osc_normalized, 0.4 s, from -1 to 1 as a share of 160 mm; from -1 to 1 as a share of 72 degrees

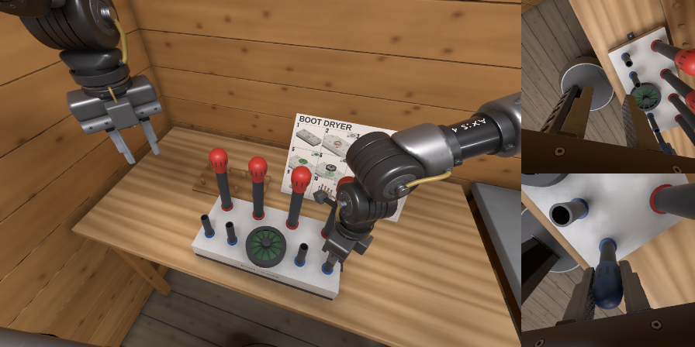R 386 -134 174, -1 0 -100, 84 -54 0, 27. L 411 269 423, 0 -1 -100, 67 -75 0, 34. Base. Camera 131 11 695, 68 10 -73, 14 -99 0

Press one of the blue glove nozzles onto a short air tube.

[0.000, 0.000, 0.000, 0.000, 0.000, 0.000, 1.00, 0.000, 0.000, 0.000, 0.000, 0.000, 0.000, 0.38, 0.000, 0.000, 0.000]
